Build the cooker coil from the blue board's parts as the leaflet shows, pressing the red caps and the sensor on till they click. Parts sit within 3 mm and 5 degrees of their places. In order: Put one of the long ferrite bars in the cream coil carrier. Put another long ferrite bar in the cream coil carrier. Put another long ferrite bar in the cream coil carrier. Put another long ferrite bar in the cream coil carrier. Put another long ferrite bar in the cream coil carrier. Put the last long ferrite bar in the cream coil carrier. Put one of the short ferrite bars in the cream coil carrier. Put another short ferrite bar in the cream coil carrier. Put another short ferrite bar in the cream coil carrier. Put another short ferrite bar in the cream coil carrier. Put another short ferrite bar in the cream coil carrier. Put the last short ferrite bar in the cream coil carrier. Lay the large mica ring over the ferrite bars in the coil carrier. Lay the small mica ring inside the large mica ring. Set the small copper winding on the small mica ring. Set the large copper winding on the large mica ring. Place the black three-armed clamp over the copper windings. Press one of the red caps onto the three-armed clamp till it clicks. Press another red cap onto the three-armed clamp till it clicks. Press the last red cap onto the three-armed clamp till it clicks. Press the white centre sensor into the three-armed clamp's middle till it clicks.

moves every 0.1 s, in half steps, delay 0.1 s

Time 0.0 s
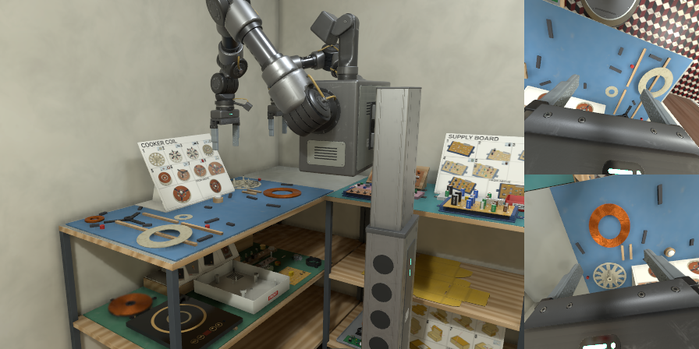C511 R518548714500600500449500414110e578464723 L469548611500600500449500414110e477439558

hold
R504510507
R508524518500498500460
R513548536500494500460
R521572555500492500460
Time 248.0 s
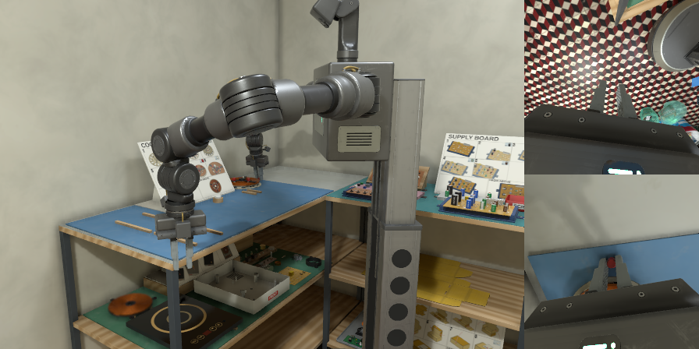C511 R496612782510598516586500449015e528512733 L452601480500600500594500534020e495506445

R441424452500464500500
R418440438500452500500
R411468435499450498500
R431502449499462498500
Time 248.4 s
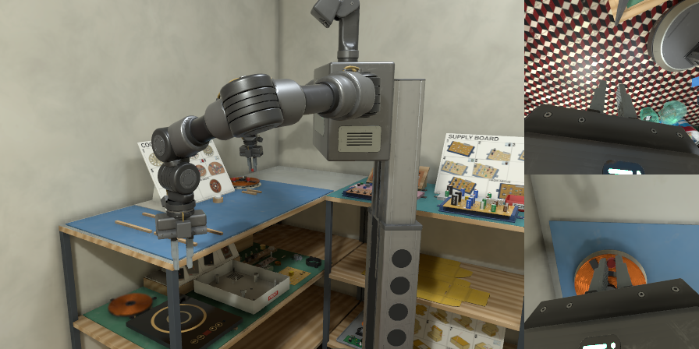C511 R484599772505598519596500473015e527505733 L453601480500600500594500534020e495506445

R458524471500480500500
R485528490
R497518499
R500510500
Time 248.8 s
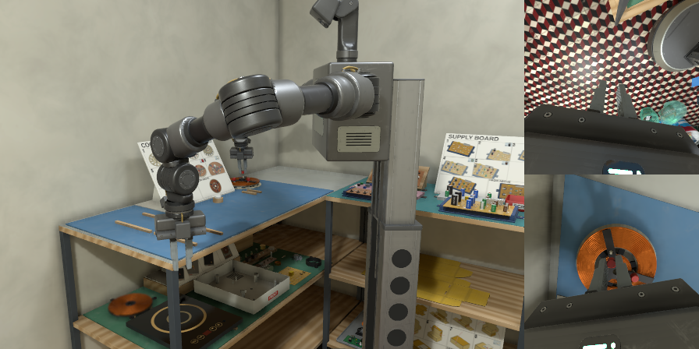C511 R476602767503598519599500486015e523506731 L452601480500600500594500534020e495506445

R499504498
R499502498
hold
hold
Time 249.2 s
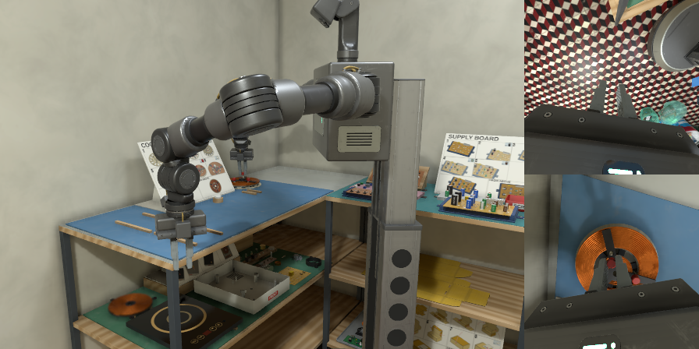C511 R476603767503598519599500486015e523507731 L452601480500600500594500534020e495506445

hold
hold
R501500506
R501502511
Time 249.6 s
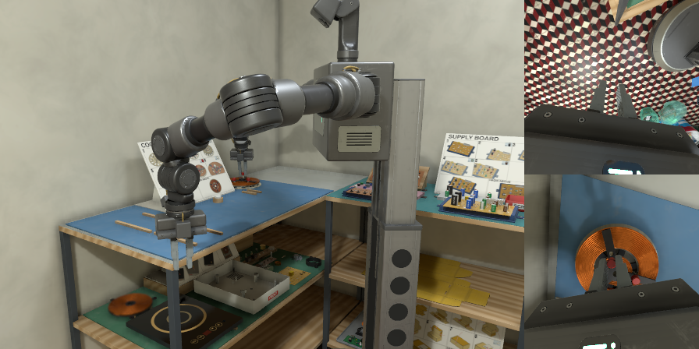C511 R476603767503598519599500486015e523507731 L452601480500600500594500534020e495506445

R503502514
R505502513
R505504509
R502508503
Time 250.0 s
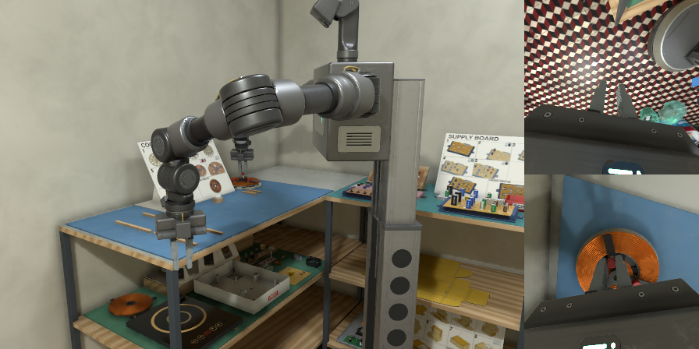C511 R476604769503598519599500486015e523508731 L452601480500600500594500534020e495506445

R500510500
R499510498e494496497
R500510500e494496497
R500510500e496504497
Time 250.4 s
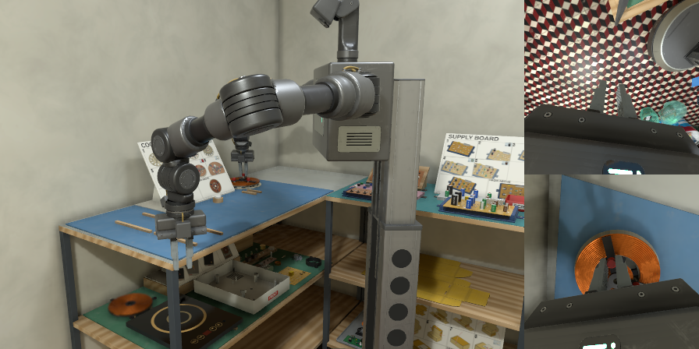C511 R477606769503598519599500485015e522508730 L452601480500600500594500534020e495506445

hold
R500504500
R500504500
hold
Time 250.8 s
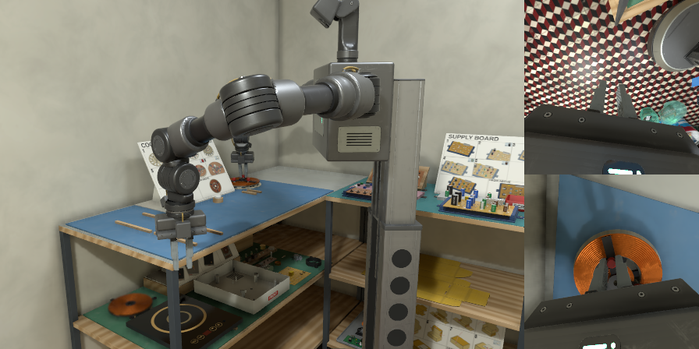C511 R476607770503598519599500486015e521509730 L452601480500600500594500534020e495506445

hold
R500502500
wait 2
R500508500
R500514500
R501520502
